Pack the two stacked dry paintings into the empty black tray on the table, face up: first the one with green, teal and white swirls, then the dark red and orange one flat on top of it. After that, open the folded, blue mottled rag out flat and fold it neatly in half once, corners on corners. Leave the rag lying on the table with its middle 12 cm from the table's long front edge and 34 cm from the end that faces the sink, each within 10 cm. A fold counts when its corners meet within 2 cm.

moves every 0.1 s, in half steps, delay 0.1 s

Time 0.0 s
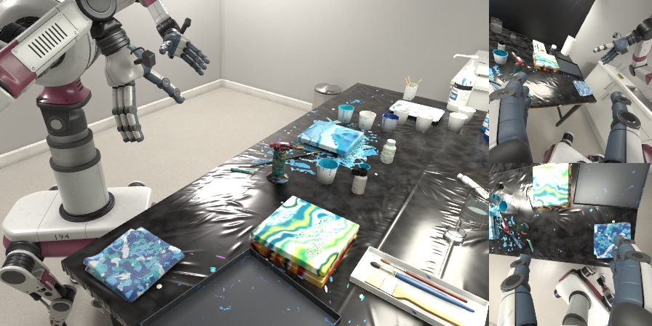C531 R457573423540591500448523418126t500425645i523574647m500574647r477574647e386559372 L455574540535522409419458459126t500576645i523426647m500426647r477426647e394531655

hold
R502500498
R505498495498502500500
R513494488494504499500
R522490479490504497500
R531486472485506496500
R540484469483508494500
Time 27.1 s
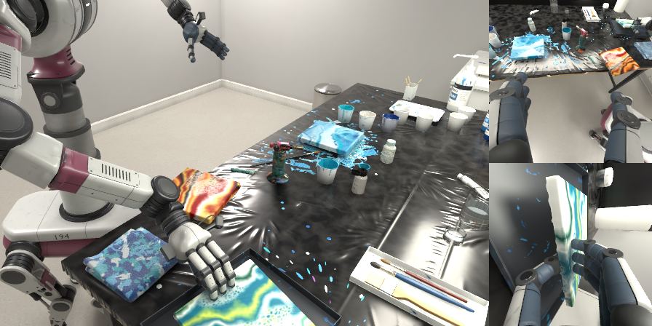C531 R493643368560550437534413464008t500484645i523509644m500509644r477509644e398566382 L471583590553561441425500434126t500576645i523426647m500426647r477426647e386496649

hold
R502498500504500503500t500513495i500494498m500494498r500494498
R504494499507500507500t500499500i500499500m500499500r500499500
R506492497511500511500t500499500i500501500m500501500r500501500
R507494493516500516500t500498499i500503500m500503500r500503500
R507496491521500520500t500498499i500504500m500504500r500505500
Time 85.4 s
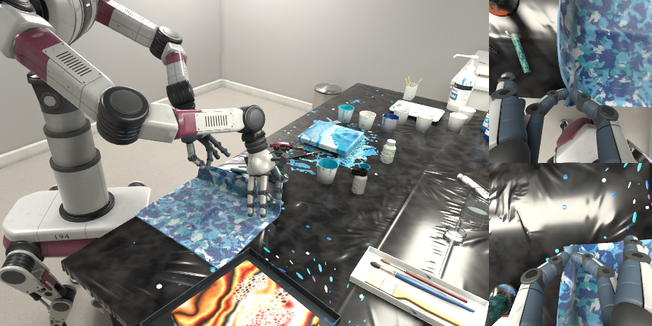C531 R528644448536590475438503422000t500490645i523586642m500508646r477586642e438576425 L475645490531591472438497421000t500508645i523412641m500491647r477419644e433572580

Lr500502500e476540501
Rr500501499 Le469550498
L500500500r500502501e467550496
R495490493498502500500r500500499 L493490493498502496500e476536499
R486472482494504501500r500498501 L484474482495508491500e489516505
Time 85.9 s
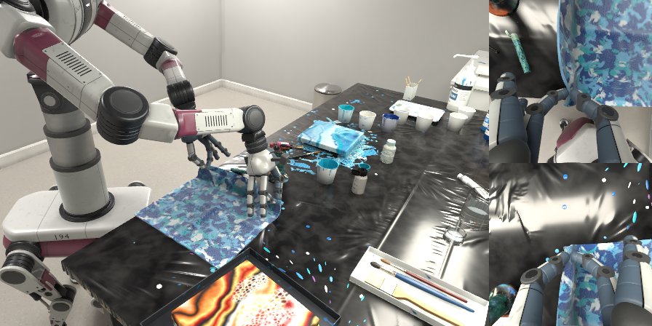C531 R527644447535590474438502422000t500490645i523586642m500508646r477586642e438576424 L474644490532590471438497422000t500508645i523412640m500491647r477421645e426583580

R478456471488506504500r500496502 L472456471492512485500e495504511
R473446463487506506500r500495503 L465446462490514481500
R470440457485508506500r500496502 L463442460487516477500
R468438456485508506500e492480467 L462440458487518477500
R466442454485508508500e492482469 L460444457487518477500
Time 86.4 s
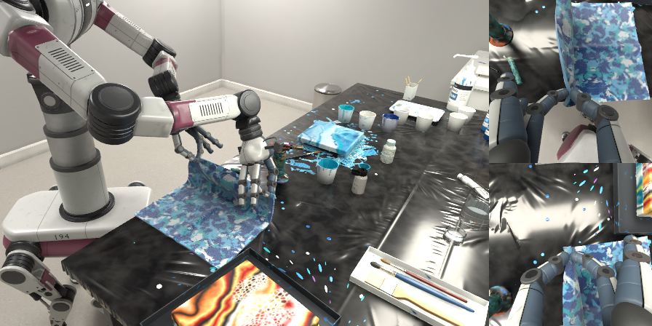C531 R520629437530587461433491426000t500490645i523586642m500508647r477581644e436570416 L465630480542580458427502431000t500508645i523412640m500491647r477422645e426583583

R464448452483508508500r500498500 L462450456489518479500
R459470447483510510500 L458472453492518483500
R456498443487510512500r500498501 L455494445496518486500e492512471
R456524441492510513500 L454520441501518492500e489516459
R459542445494510513500 L456540443503518496500e488516455
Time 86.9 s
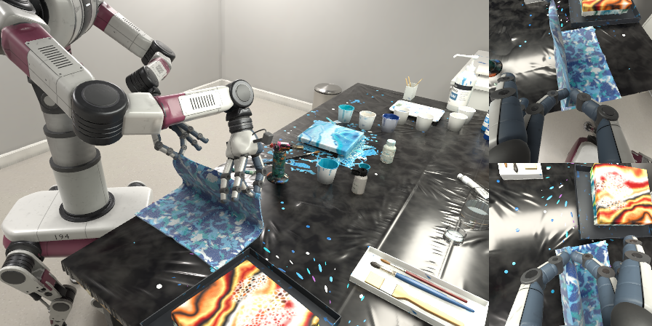C531 R509625423519584449429476434000t500490645i523586642m500508647r477579645e432568407 L454625466545572447418510444000t500508645i523412640m500491647r477422645e425585577

R459550447494510513500 L457550445504516498500e486516453
R459550449493510511500 L457552445504516499500e484514452
R459548449493510511500 L457552447506516499500e484512450
R463548450493508511500 L459550449506516497500
R469544460495506509500 L466544458504512498500
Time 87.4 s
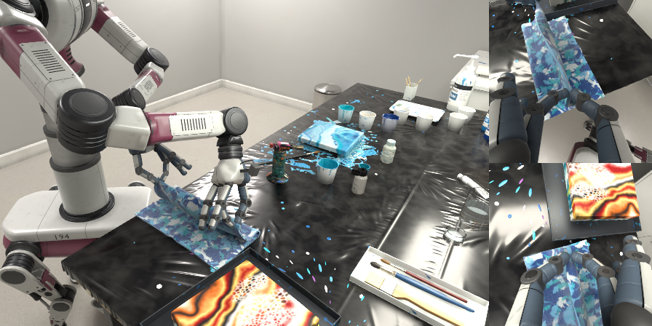C531 R498638409506582443427465442000t500490645i523586642m500508647r477578645e427571404 L443638452538573444411514457000t500508645i523412640m500491647r477422645e421588564

R476536467499504506500 L474538469502508500500
R479532475 L479536476
R483532478 L483536478e471524477
R486532482 L486534482e467526480
R488528483 L486530484e467524482
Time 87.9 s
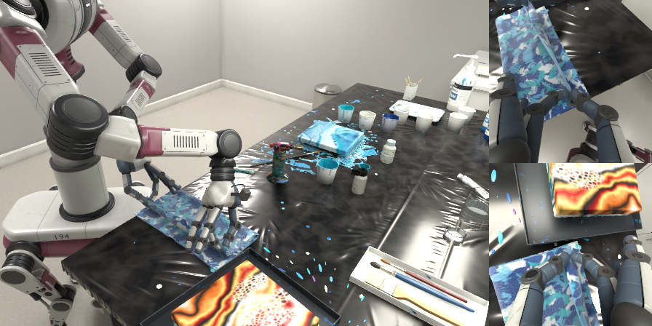C531 R492647402502582443427463443000t500490645i523586642m500508647r477578645e424572402 L437648445536574443409514460000t500508645i523412640m500491647r477422645e414593557

R491518489 L491520489e474518489
hold
hold
hold
hold
Rt500522486i500503498m500466477r500504498 Lt500478487i500498498m500535477r500496498
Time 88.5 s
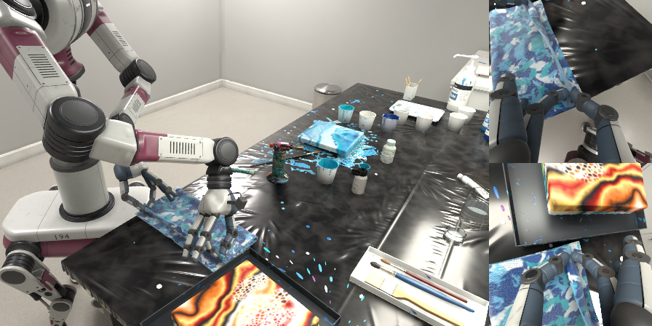C531 R491649401502582443427463443000t500490645i523586642m500508647r477578645e423573401 L436651443536574443409514460000t500508645i523412640m500491647r477422645e411595555

R500500500t500502496i500508495m500490493r500513493 Lt500499496i500494496m500511492r500487493
Rt500483499i500514489m500516499r500517490 Lt500519500i500488490m500485499r500478486
Rt500479500m500524500r500520486 Lt500524500i500487490m500478500r500481487
Rt500476501i500510491m500527501r500515489 Lt500527500m500475500r500486489
Rt500486501i500506495m500515501 Lt500515500i500493494m500485500
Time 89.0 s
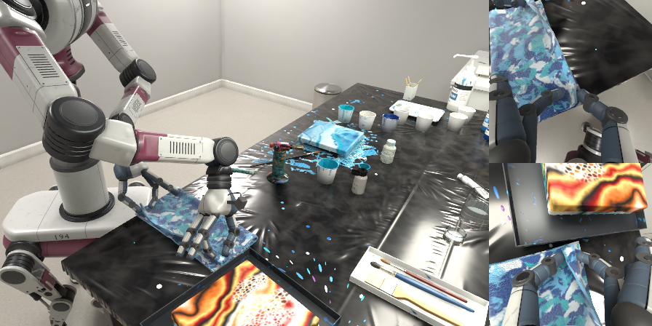C531 R491649401502582443427463443035t500473645i523599632m500526646r477599632e423573401 L436651444536574443409514460035t500527645i523400632m500474647r477401632e411595555

Rt500494500m500505500 Lt500506500i500497497m500495500
Rt500497500m500499500 Lr500499499
hold
hold
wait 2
R502484500 L502490502
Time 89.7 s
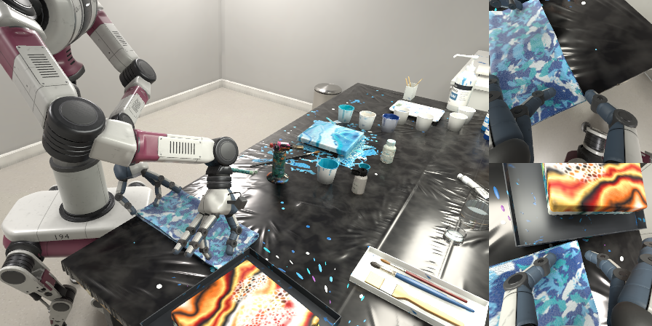C531 R491649401502582443427463443045t500468645i523603629m500531646r477603629e423573401 L436651444536574443409514460046t500533645i523398629m500469646r477398629e411595555

R502462502 L504474503
R502444504e496484484 L505460507
R501436504500500498500t500501500 L505452509
R496438501501494492500 L506450513
R492444501504484483500 L506452517498500500500
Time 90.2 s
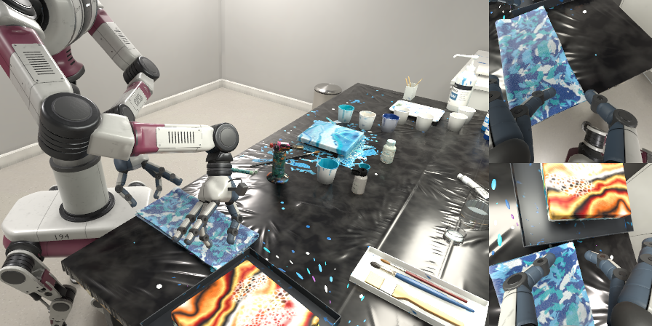C531 R491637401504582443426464443046t500467645i523602629m500531646r477603629e421568396 L437642445536574443409514460046t500533645i523397629m500469646r477398629e416592558

R486450500507478477500 L506452530494502503500e515494540
R484452500509476473500 L505448542489504505500
R482454500508476471500 L505446552485504506500
R482452498508476471500 L505446556485504506500
R484454498507478473500 L505450552487504506500
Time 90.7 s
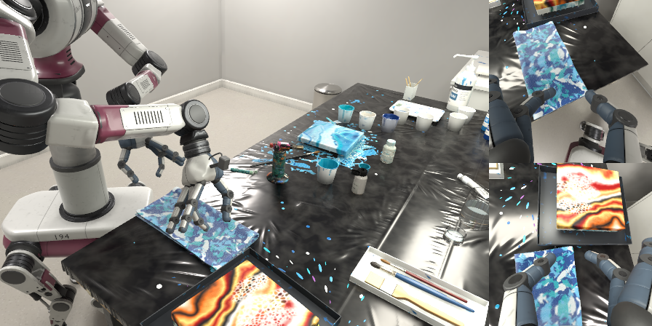C531 R488624401534581452434484427045t500467645i523602629m500531646r477603629e406555381 L438628455533570436408507461046t500533645i523397629m500469646r477398629e421590574

R486460498507480475500 L504458544487502506500e504494562
R490468499506482481500 L502468534489502505500e498498547
R490476499504486487500 L501478526
R494486501503494492500 L502486514496502501500
hold
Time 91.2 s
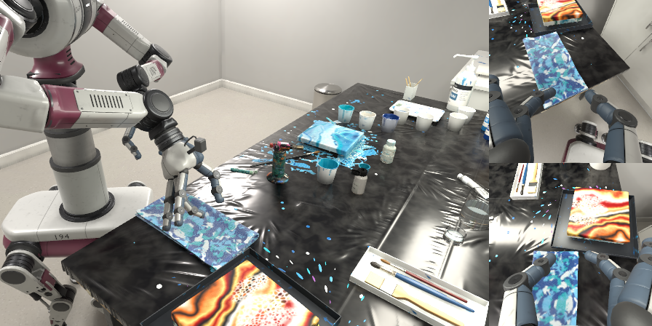C531 R485614401555575463445499417045t500468645i523602629m500531646r477603629e396544375 L439618465529565430407501463046t500533645i523397629m500469646r477398629e421588586

hold
R502500498 L500500500
hold
hold
hold
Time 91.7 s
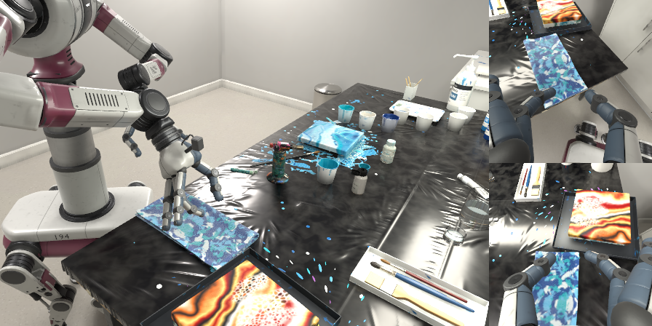C531 R485614401556574463445500417045t500468645i523602629m500531646r477603629e396544375 L439618465528564429407500463046t500533645i523397629m500469646r477398629e421588586

hold
hold
hold
hold
hold
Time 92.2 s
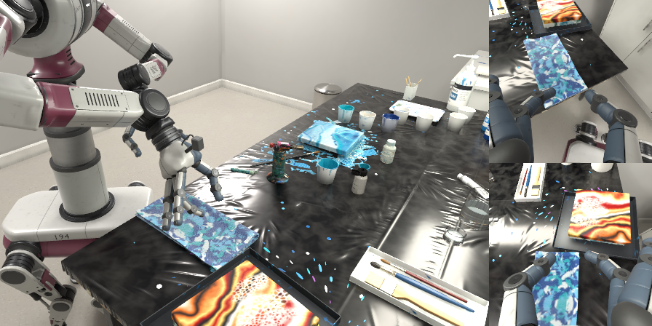C531 R485614401556574463445500417045t500468645i523602629m500531646r477603629e396544375 L439618465528564429407500463046t500533645i523397629m500469646r477398629e421588586

hold
hold
hold
hold
hold
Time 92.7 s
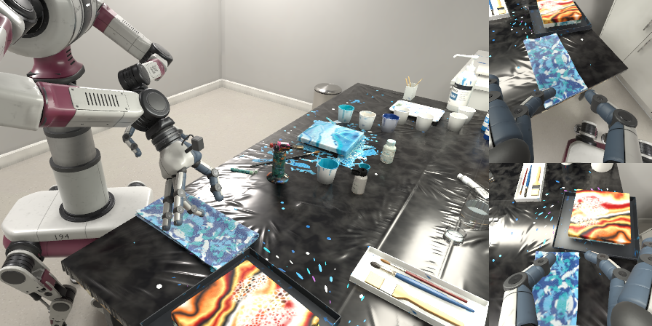C531 R485614401556574463445500417045t500468645i523602629m500531646r477603629e396544375 L439618465528564429407500463046t500533645i523397629m500469646r477398629e421588586

done
